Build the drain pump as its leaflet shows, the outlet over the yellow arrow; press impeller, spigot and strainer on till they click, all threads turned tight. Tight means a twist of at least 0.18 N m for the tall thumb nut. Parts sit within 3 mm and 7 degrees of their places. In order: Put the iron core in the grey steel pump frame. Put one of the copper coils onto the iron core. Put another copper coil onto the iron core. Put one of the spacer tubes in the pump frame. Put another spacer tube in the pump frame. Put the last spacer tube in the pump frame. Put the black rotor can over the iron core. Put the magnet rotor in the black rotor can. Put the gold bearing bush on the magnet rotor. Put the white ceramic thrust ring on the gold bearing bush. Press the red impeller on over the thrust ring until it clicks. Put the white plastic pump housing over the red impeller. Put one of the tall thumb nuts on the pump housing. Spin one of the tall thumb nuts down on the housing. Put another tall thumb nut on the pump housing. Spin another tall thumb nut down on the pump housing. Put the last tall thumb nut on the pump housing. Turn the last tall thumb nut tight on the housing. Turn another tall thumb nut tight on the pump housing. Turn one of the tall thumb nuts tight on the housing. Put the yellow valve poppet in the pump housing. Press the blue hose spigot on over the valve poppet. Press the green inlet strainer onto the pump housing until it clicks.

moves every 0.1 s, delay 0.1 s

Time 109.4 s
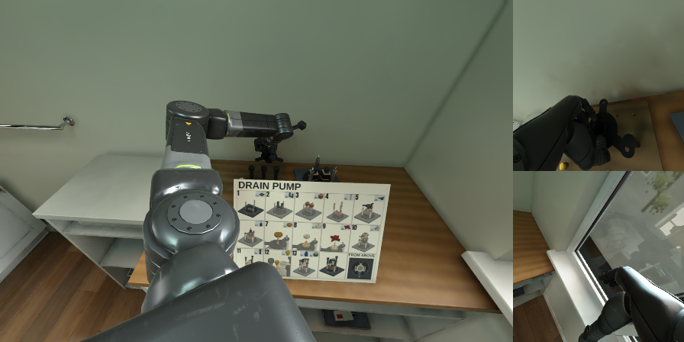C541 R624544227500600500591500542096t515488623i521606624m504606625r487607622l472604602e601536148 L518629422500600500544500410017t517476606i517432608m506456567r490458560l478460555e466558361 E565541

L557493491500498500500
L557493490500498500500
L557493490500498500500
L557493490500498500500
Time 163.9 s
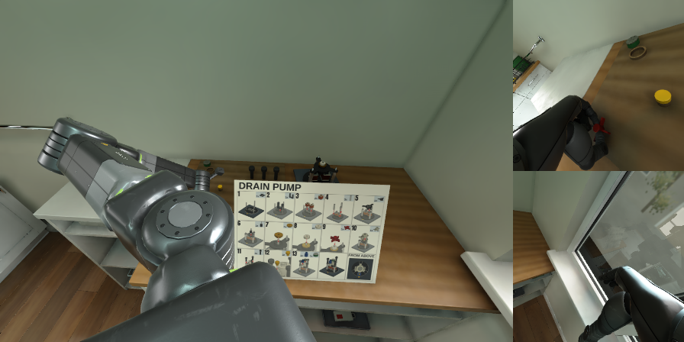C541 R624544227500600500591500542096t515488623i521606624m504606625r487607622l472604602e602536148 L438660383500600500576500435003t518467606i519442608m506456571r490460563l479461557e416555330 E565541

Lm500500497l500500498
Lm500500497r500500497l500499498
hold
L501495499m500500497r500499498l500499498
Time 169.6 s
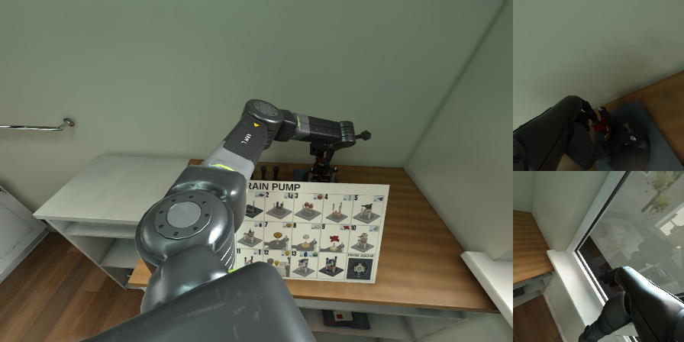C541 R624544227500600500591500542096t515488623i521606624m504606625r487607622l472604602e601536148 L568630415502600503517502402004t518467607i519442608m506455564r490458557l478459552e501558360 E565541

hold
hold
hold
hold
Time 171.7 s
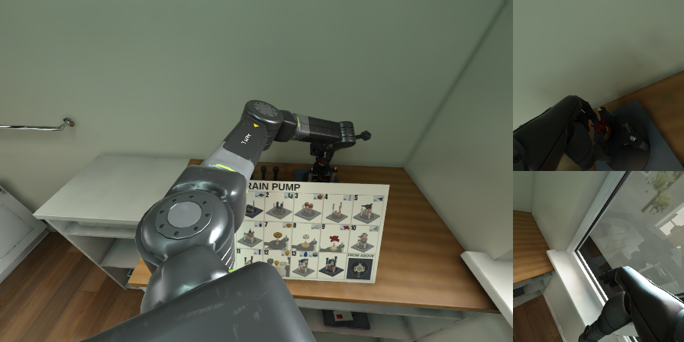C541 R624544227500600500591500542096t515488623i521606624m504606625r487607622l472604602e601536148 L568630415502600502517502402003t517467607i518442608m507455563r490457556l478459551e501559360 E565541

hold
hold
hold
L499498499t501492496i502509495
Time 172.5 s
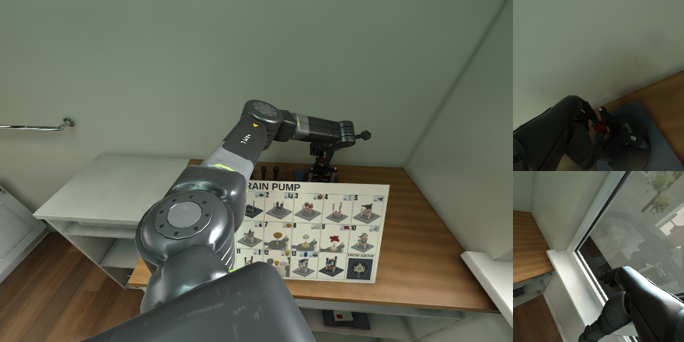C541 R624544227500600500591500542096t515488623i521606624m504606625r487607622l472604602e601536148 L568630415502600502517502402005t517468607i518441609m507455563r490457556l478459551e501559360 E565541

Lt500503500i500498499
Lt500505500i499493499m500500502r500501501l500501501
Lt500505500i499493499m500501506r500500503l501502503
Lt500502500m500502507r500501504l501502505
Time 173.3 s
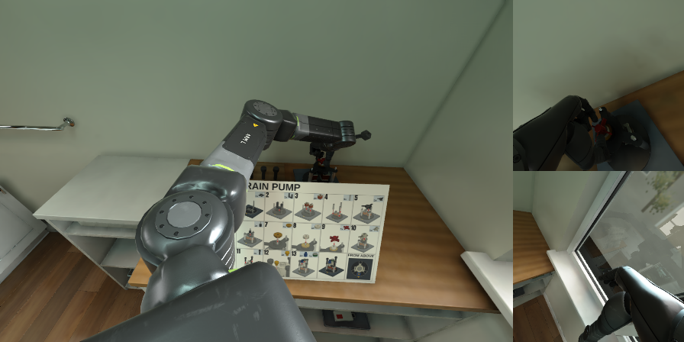C541 R624544227500600500591500542096t515488623i521606624m504606625r487607622l472604602e601536148 L568629415502600502517502402013t517473606i517433608m507457573r490459563l479461556e501558360 E565541

L499477499r500500502l500500502
L499477499
L499485499l501500502
Li500501500r500501501
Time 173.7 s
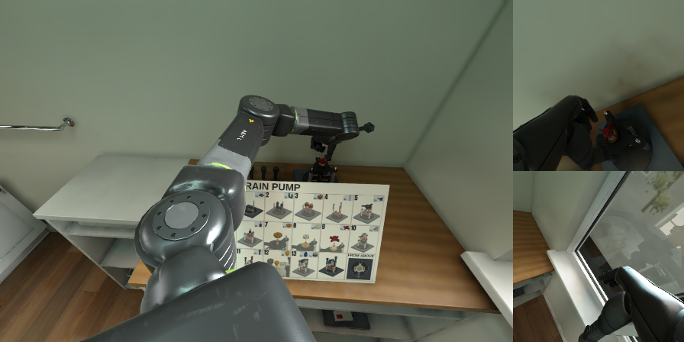C541 R624544227500600500591500542096t515488623i521606624m504606625r487607622l472604602e601536148 L568621415502600502517502402013t517473606i517433608m507457574r490459565l478461558e499556360 E565541

L500498499
hold
hold
Lt500500501i500499502m500500501
Lt501506509i500491511m499499512
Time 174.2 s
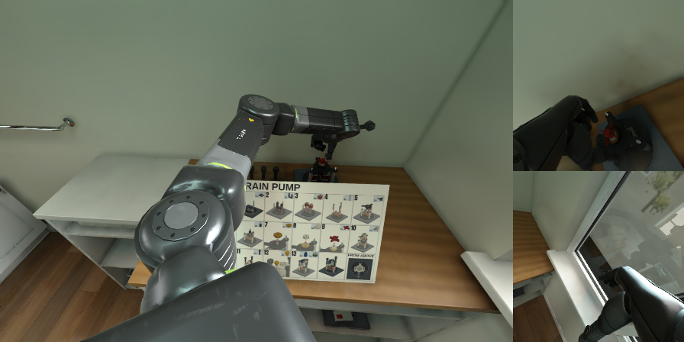C541 R624544227500600500591500542096t515488623i521606624m504606625r487607622l472604602e601536148 L568621415502600502517502402013t517473606i517434608m507457574r490460566l479461559e499556360 E565541

Lt500520517i500476517m498485535
Lt499531516i504467514m499463547
Lt498531508i505474506m501442537
Li506488500m502457518
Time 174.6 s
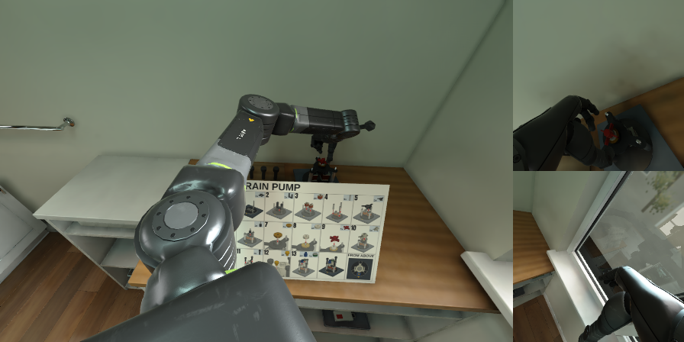C541 R624544227500600500591500542096t515488623i521606624m504606625r487607622l472604602e601536148 L568621415502600502517502402077t517503625i520399626m505423623r490460566l479461559e499555360 E565541

Lt498510498i504495498m501472502
Lm500488499
hold
hold
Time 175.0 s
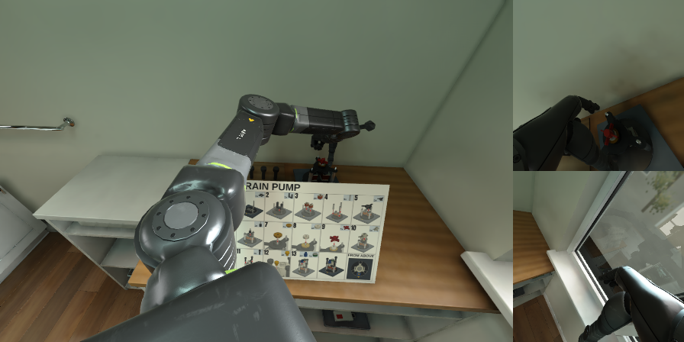C541 R624544227500600500591500542096t515488623i521606624m504606625r487607622l472604602e601536148 L568621415502600502517502402096t515512623i524398626m506394625r490460566l479461559e499555360 E565541

hold
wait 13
L484501493500496500500t500491502i500501500m500504500
L467503488500491500500t500490502i500507500m500510500e474496505
Re499498499 L452505484500488500500t500491501i500508499m500512500e463496506
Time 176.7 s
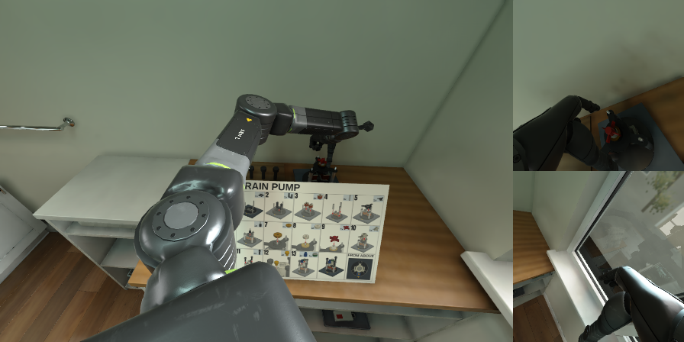C541 R624545227500600500591500542096t515488623i521606624m504606625r487607622l472604602e600536148 L562623413502600502523502403091t515506624i523402627m506398625r490460566l479461559e494555361 E565541

L448506482500486500500t500495500i500506499m500510500e461498504
L445508481499485501500t500497500i500500499m500505500e459502502
L445506481499485501500t500498500i500501500m500501500e459501500
L445507481499485501500t500491501i500505500m500504500r500499498l500500499e460502498
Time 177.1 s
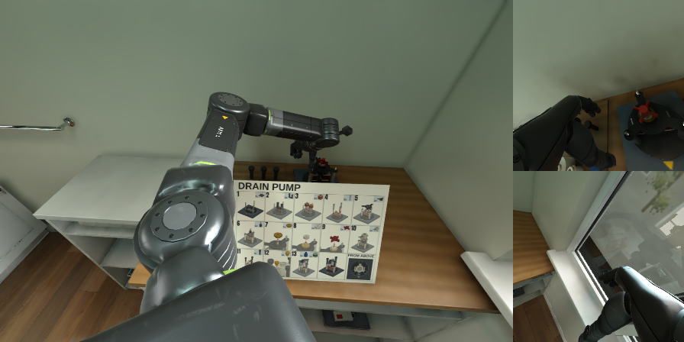C541 R624544227500600500591500542096t515488623i521606624m504606625r487607622l472604602e601536148 L542625406501600502541502409079t515501625i523407625m506407625r490460566l479461559e478555362 E565541

L444508480499485501500t500498500i500501500m500501500r500499500l500500501e459502496
L444508480499485501500t500492500i500503500m500505499r500500499l500500499
L444507480499485500500t500503499i500497500m500498500r500500501l500500501
L444507481499485500500i500498500
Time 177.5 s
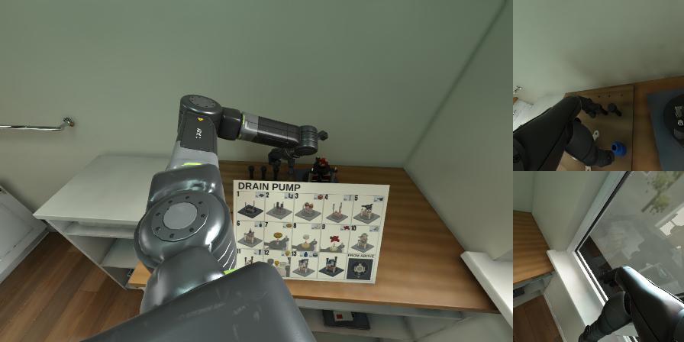C541 R624545227500600500591500542096t515488623i521606624m504606625r487607622l472604602e601536148 L520629399500600502559501419069t515494625i523410626m506411625r490460565l479461559e462556360 E565541

L445507481498485501500
L447507481498485501500
L453508483499487501500
L466514488500491500500
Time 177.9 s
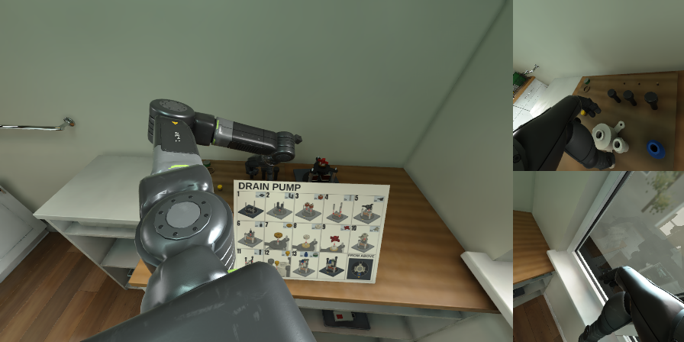C541 R624544227500600500591500542096t515488623i521606624m504606625r487607622l472604602e601536148 L501632393500600500572500431076t515499624i523408626m506407625r490459566l479461560e450556357 E565541

L481518493500495500500
L493514496
hold
hold
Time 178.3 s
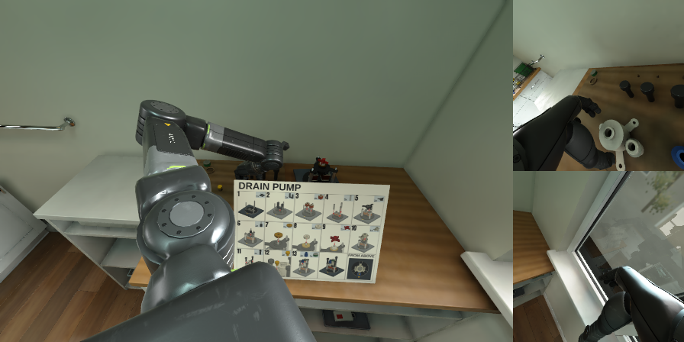C541 R624544227500600500591500542096t515488623i521606624m504606625r487607622l472604602e601536148 L494638390500600500576500435076t515499624i524408626m506407625r490459566l479461560e445556354 E565541

hold
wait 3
L502499500
hold
hold
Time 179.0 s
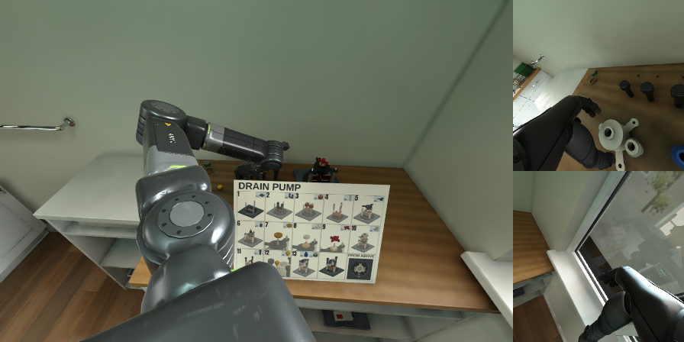C541 R624544227500600500591500542096t515488623i521606624m504606625r487607622l472604602e601536148 L494638391500600500576500435076t515499624i524408626m506407625r490459566l479461560e446556355 E565541

hold
L500507499
L500515499
L500520499
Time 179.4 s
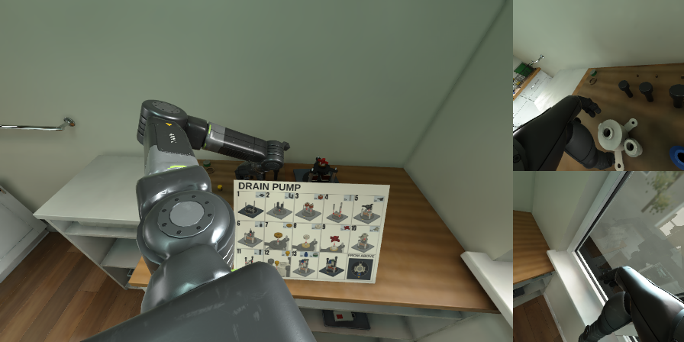C541 R624544227500600500591500542096t515488623i521606624m504606625r487607622l472604602e601536148 L495639391500600500576500435076t515499624i524408626m506407625r490459566l479461560e446556355 E565541

L500519498
L500517499
L500514499
L500508499
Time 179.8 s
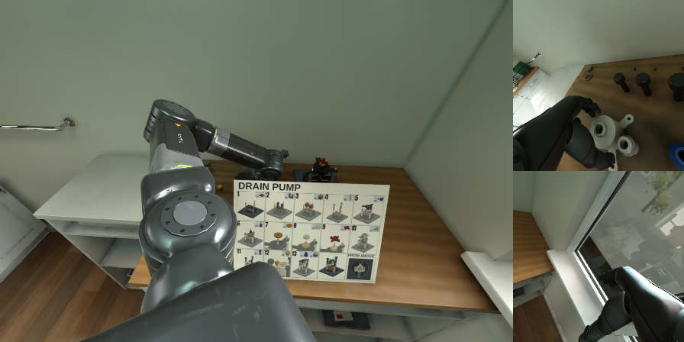C541 R624544227500600500591500542096t515488623i521606624m504606625r487607622l472604602e601536148 L494648391500600500576500435076t515499624i524408626m506407625r490459566l479461560e451557357 E565541

hold
hold
hold
Lt500493500i500504500m500505500
L500499499
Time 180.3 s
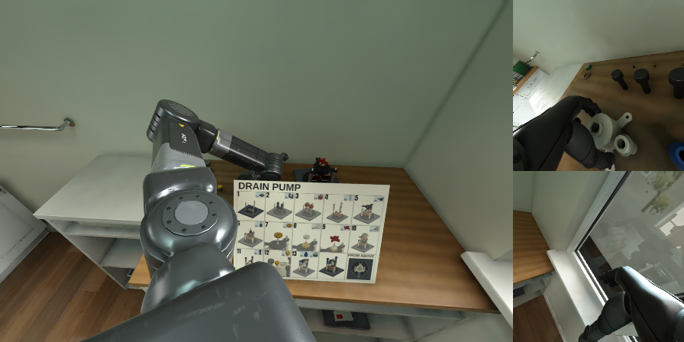C541 R624544227500600500591500542096t515488623i521606624m504606625r487607622l472604602e601536148 L494649391500600500576500435076t515499624i524408626m506407625r490459566l479461560e451557357 E565541

Li500504500m500505500
Lt500494500i500504500m500505500
Lt500495500i500504500m500505500
Lt500495500i500504500m500505500
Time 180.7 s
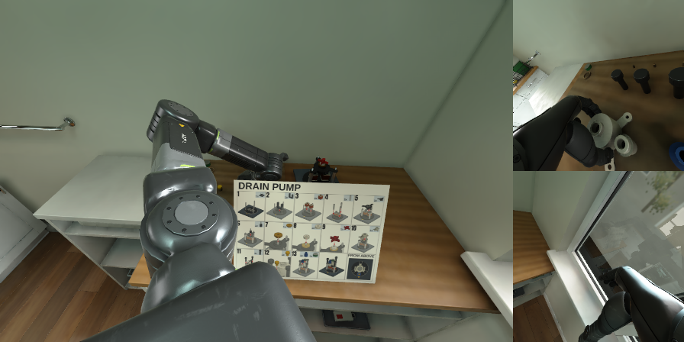C541 R624544227500600500591500542096t515488623i521606624m504606625r487607622l472604602e601536148 L494649391500600500576500435061t515490624i523414626m506414625r490459566l479461560e451557357 E565541

Lt500496500i500504500m500505500
Lt500501500i500505500m501500500
Li501500500
Lt500492500i500502500m500503499r500500499l500500499
Lt501484499i499505500m500508499r500500497l501500497
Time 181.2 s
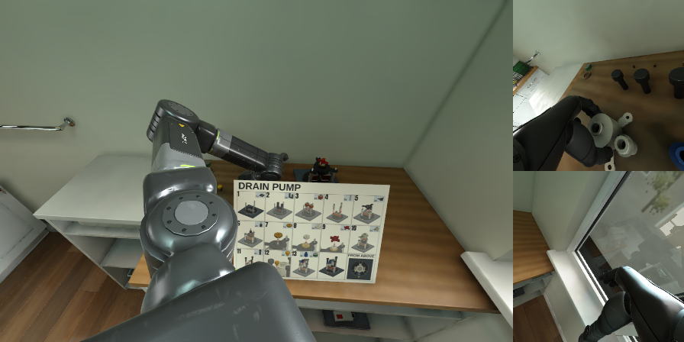C541 R624544227500600500591500542096t515488623i521606624m504606625r487607622l472604602e601536148 L494649391500600500576500435057t515489624i524417626m507417625r490459566l479461560e451557357 E565541

Lt501479497i499508499m499510498
Li499509499r500500497l501499497
Lt501481497i499510499m500511498r500500497l501500497
L500489499
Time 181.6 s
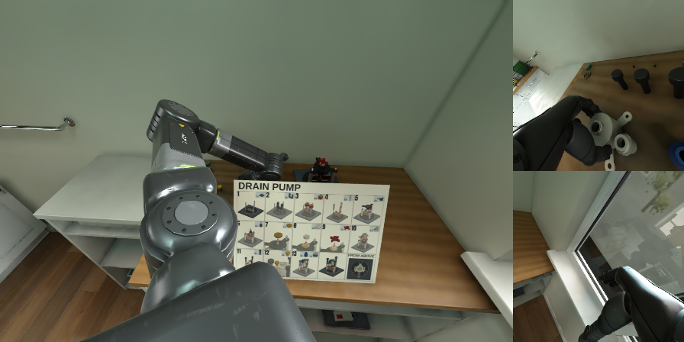C541 R624544227500600500591500542096t515488623i521606624m504606625r487607622l472604602e601536148 L494649391500600500576500435054t515486624i524417625m506418625r490460562l479460556e451557357 E565541

L500473499r500500497l500500498
L504461500500502500500
L511459502500505500500r500500497l500500498
L520466505500510500500
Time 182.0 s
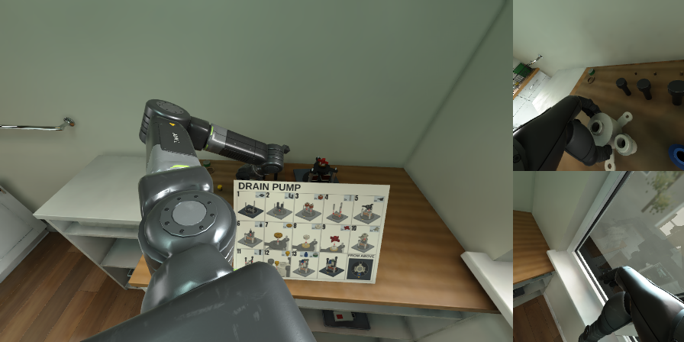C541 R624544227500600500591500542096t515488623i521606624m504606625r487607622l472604602e601536148 L496637391500600500574500433054t515486624i524417625m506418625r491460559l479460554e447556355 E565541

L528476508500515500500r500499498l500499498
L533484510500519500500
L535486511500520500500
L535487511500520500500r499499499l500499499
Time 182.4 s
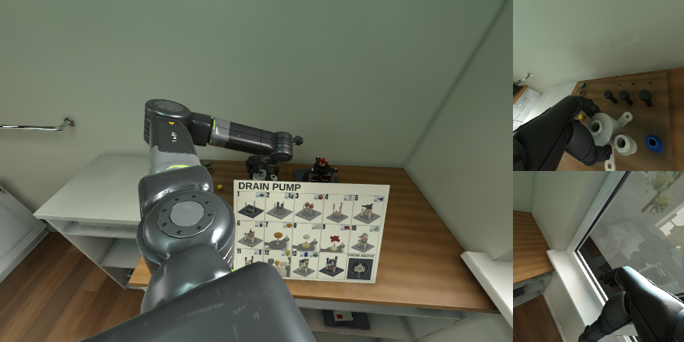C541 R624544227500600500591500542096t515488623i521606624m504606625r487607622l472604602e601536148 L506630394500600500560500420054t515486624i524417625m506418625r491459557l479460552e448556356 E565541

L536486510500520500500
L535486510501519500500
L535486510501519500500t500481497r500499499l500499500
L535487510500520500500
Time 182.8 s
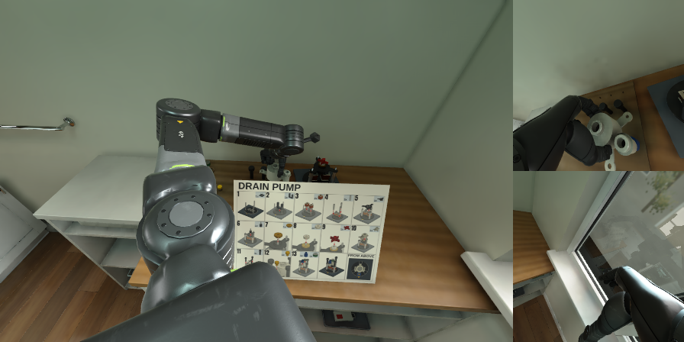C541 R624544227500600500591500542096t515488623i521606624m504606625r487607622l472604602e601536148 L522625399499600500533500406054t515486624i524417625m506418625r490458556l478459551e456556358 E565541

Re500501500 L535487510500520500500e515496505
L535486510500520499500e515495505
L535485510501519499500e515495504
L533487509500519499500e516497504
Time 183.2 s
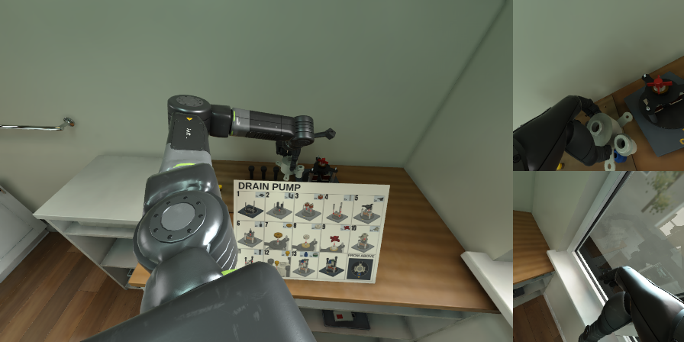C541 R624544227500600500591500542096t515488623i521606624m504606625r487607622l472604602e601536148 L535620404499600500507500400054t515486624i524417625m506418625r490457556l478458551e462555360 E565541

L534487509501520499500
L534486510501520500500
L535486510500519500500
L535486510500519499500
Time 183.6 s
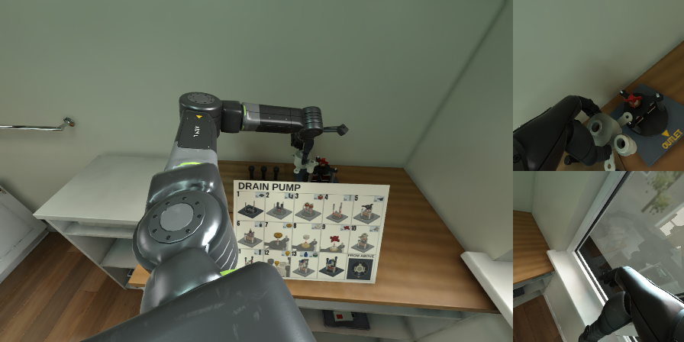C541 R624545227500600500591500542096t515488623i521606624m504606625r487607622l472604602e601536148 L549616408499600500480500402054t515486624i524417625m506418625r490457556l478458551e469554362 E565541

L535486510500519499500
L533487509501520499500
L534486509501520499500
L529494508501517500500e524497500
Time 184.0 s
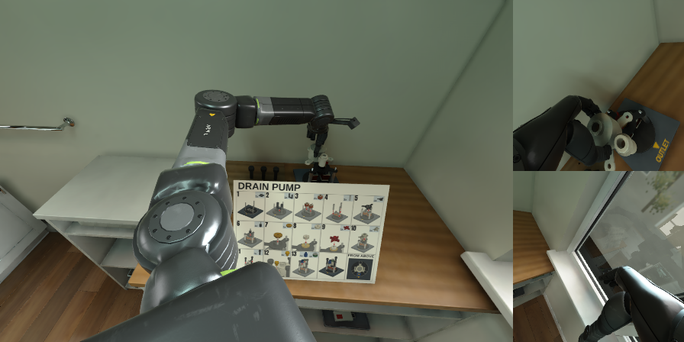C541 R624545227500600500591500542096t515488623i521606624m504606625r487607622l472604602e601536148 L563611412500600500454500411054t515486624i524417625m506418625r490457556l478458551e478553362 E565541

L523507506500513500500e522500499
L513519503500508500500e515504500
L505524501e508508499
L500517499e503505500
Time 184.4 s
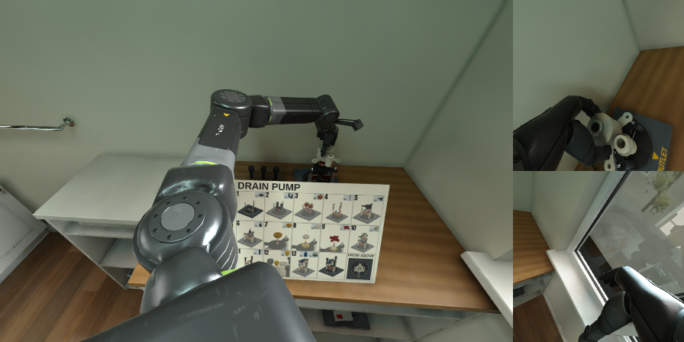C541 R624544227500600500591500542096t515488623i521606624m504606625r487607622l472604602e600536148 L570615415499600500443499418054t515486624i524417625m506418625r490457556l478458551e484553362 E565541

L499508499
hold
hold
hold
hold
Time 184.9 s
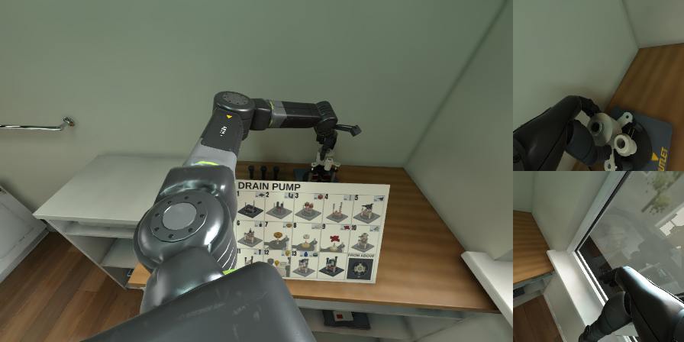C541 R624544227500600500591500542096t515488623i521606624m504606625r487607622l472604602e601536148 L570619415500600500443500418054t515486624i524417625m506418625r490457556l478458551e485554362 E565541

hold
L498498498
hold
hold
hold
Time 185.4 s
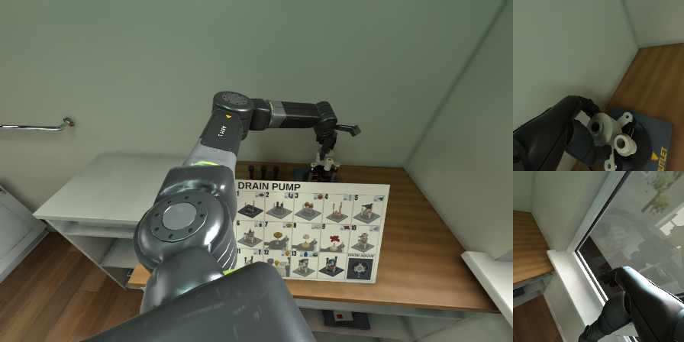C541 R624544227500600500591500542096t515488623i521606624m504606625r487607622l472604602e601536148 L569619415500600500443500418054t515486624i524417625m506418625r490457556l478458551e485554362 E565541

L499499499
L498500499500500499500
L497502498500499499500
L497503498
L499504498
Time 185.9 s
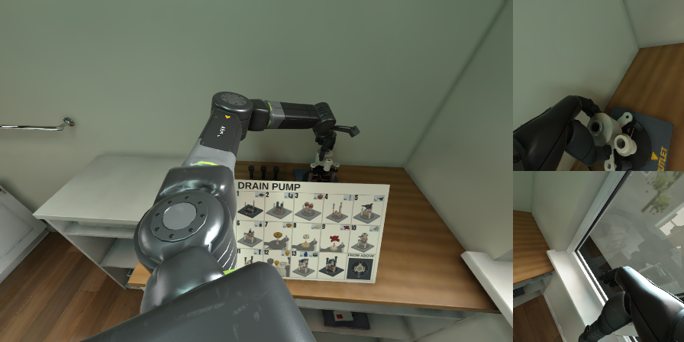C541 R624544227500600500591500542096t515488623i521606624m504606625r487607622l472604602e601536148 L569620414500600500444500417054t515486624i524417625m506418625r490457556l478458551e484555362 E565541

L500504498
L500504498t502481497
L499503499
L499503499
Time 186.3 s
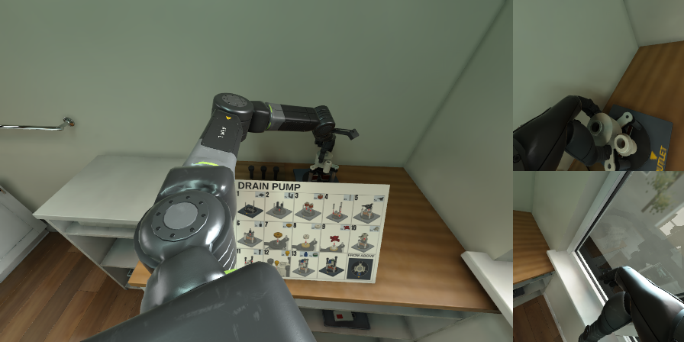C541 R624544227500600500591500542096t515488623i521606624m504606625r487607622l472604602e601536148 L569623414500600500444500417054t515486624i524417625m506418625r490457556l478458551e484555362 E565541

L500503499
L500504498
L499504498
L499504498
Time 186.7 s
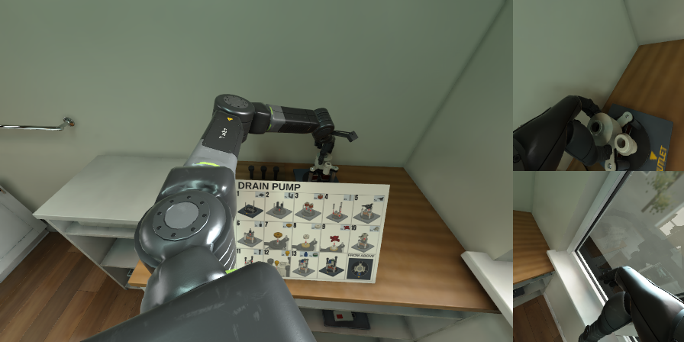C541 R624544227500600500591500542096t515488623i521606624m504606625r487607622l472604602e601536148 L569625414500600500444500417054t515487624i524417625m506418625r490457556l478458551e485556362 E565541

L499503499
L500503499
L500502499
L499498499
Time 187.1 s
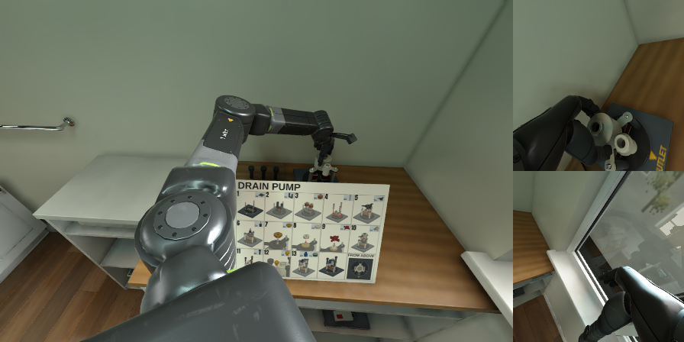C541 R624544227500600500591500542096t515488623i521606624m504606625r487607622l472604602e601536148 L569626415501600500444500417054t515487624i524417625m506418625r490457556l478458551e486557362 E565541

hold
hold
hold
hold
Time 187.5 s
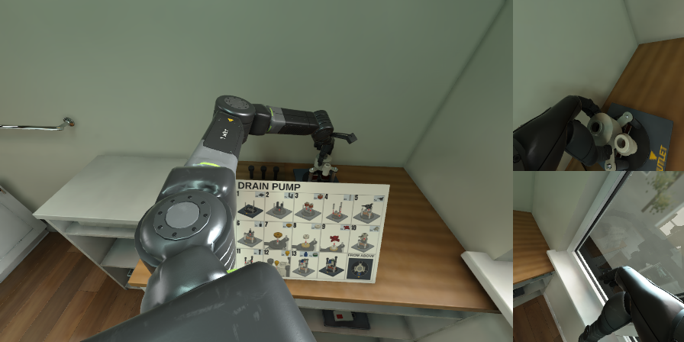C541 R624544227500600500591500542096t515488623i521606624m504606625r487607622l472604602e601536148 L569626415500600500444500417054t515487624i524417625m506418625r490457556l478458551e485557362 E565541

hold
L500499498t500483498m500509499
Lt500492500i499504500m500504500
Lt500501500i500499500m500499500
hold
Lt500501500i500498500m500498500
Lt500502500i500498500m500498500
Lt500504500i500496500m500496500
Lt500508500i500494500m500494500r500500503l501502503
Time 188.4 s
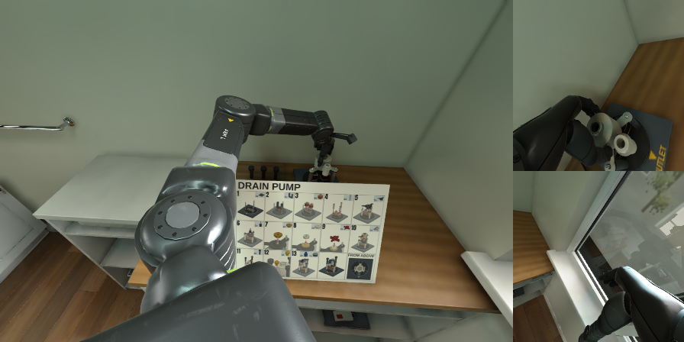C541 R624544227500600500591500542096t515488623i521606624m504606625r487607622l472604602e601536148 L569626414500600500444500417060t515490624i524415625m506415625r490457556l478458551e485557362 E565541

Lt500506500i500496500m500496500r500501504l500501503
Lr500502507l500501504
L499497499r500501504l500501502
L499486499r500499503l501502504
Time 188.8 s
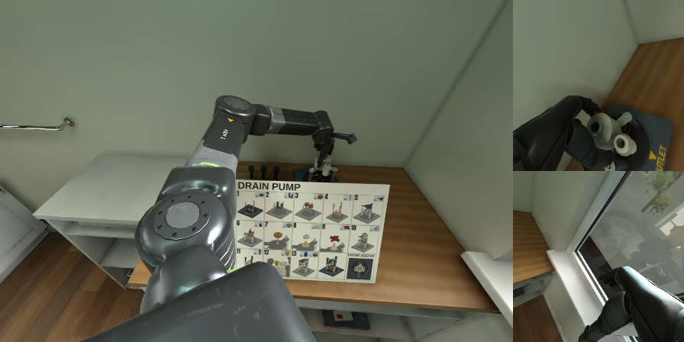C541 R624544227500600500591500542096t515488623i521606624m504606625r487607622l472604602e601536148 L569626414500600500444500417071t515496624i524410625m506411625r490459562l478459555e485557362 E565541

L499471499r500500502l501501504
L490465500501499500500r500501503
L476471501501498500500l500500502
L461489502500496500500
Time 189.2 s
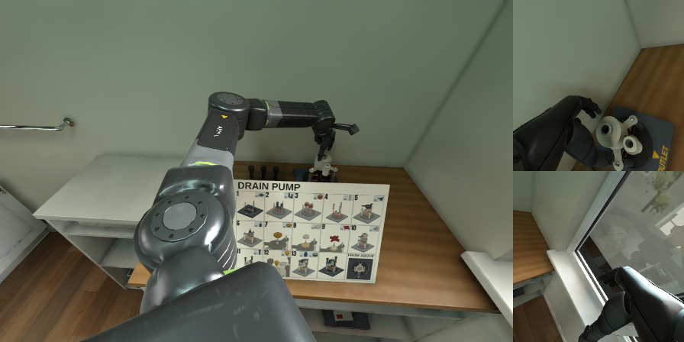C541 R624544227500600500591500542096t515488623i521606624m504606625r487607622l472604602e600536148 L565616415500600501445501416071t515496624i524410625m506411625r490460565l479461559e479554362 E565541

L453505503500495500500
L450516504499495500500
L450519505500495500500
L450520504500494500500
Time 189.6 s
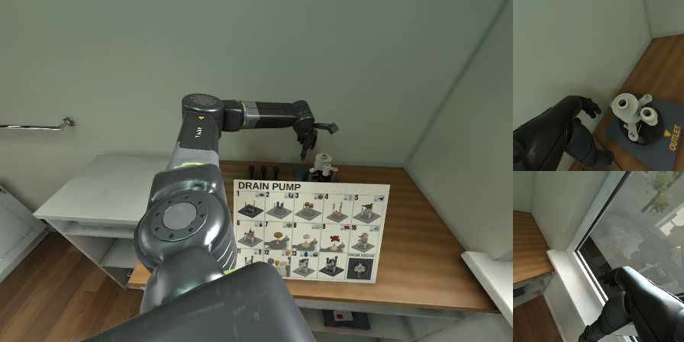C541 R624544227500600500591500542096t515488623i521606624m504606625r487607622l472604602e601536148 L546620417501600500451501413071t515496624i524410625m506411625r490460566l478461560e465555361 E565541

L450519504500494501500
L451518503500495501500
L454518503500495500500
L465520502
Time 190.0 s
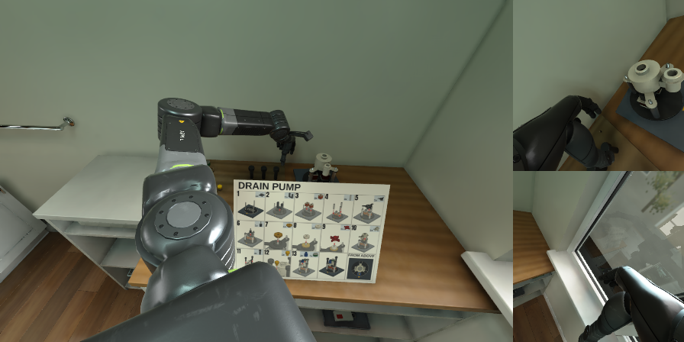C541 R624544227500600500591500542096t515488623i521606624m504606625r487607622l472604602e601536148 L527628419500600501458501409071t515496624i524410625m506411625r490460566l478461560e452556357 E565541

L480523501500498500500
L493518500
hold
hold
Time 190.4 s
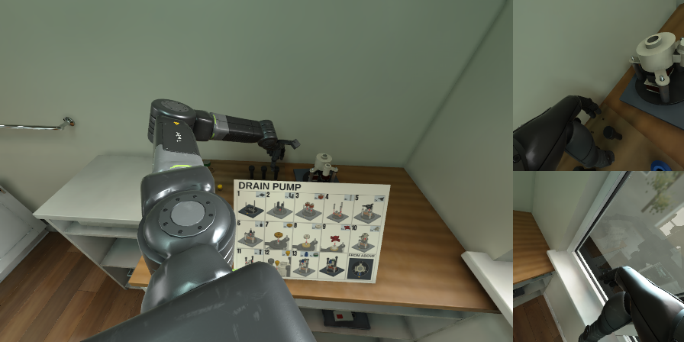C541 R624544227500600500591500542096t515488623i521606624m504606625r487607622l472604602e601536148 L522635419500600500459500409071t515496624i524410625m506411625r490460566l478461560e451556357 E565541

hold
hold
L500504499t500496500i500504500m500504500
L500509499t500490500i500509500m500509500
L500513499t500488500i500512500m500512500
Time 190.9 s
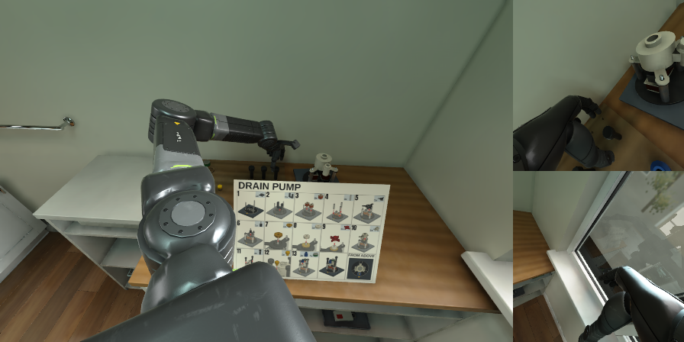C541 R624544227500600500591500542096t515488623i521606624m504606625r487607622l472604602e601536148 L522636419500600500459500409067t515494624i524412625m506412625r490460566l478461560e452557357 E565541

L500512500t500498500i500501500m500501500
L500512499t500493500i500503500m500503499r500500499l500500499
L501511499t500498500i500504500m500503500r500500501l501500500
L500507499t500496500i500505500
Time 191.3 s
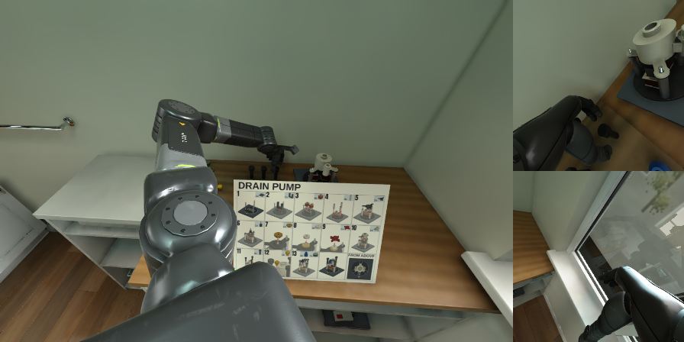C541 R624544227500600500591500542096t515488623i521606624m504606625r487607622l472604602e601536148 L522642419500600500459500409051t515485625i524419625m506419625r490460565l478461559e454557358 E565541

Lt500498500i500502500m500502500r500500501
L500499499500500500500t501489499i500504500m500505499r500500498l500500498
Lt500498500i500502500m500502500r500500499l499500500
Lt500502500i500501500m500500501r499500500l500500501
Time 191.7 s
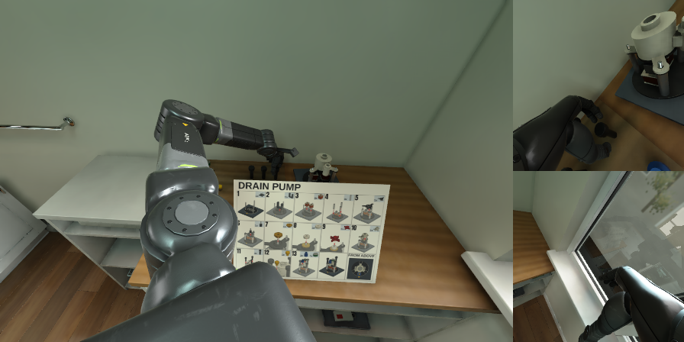C541 R624544227500600500591500542096t515488623i521606624m504606625r487607622l472604602e601536148 L522643420500600500459500409039t516479624i524424626m506425625r490460565l479461559e454558358 E565541

Lt499499500i500504500m500503500r500500501l500500501
Lt500496500i500505500m500505500
Li500505500m500506500
Lt500496500i500506500m500505500
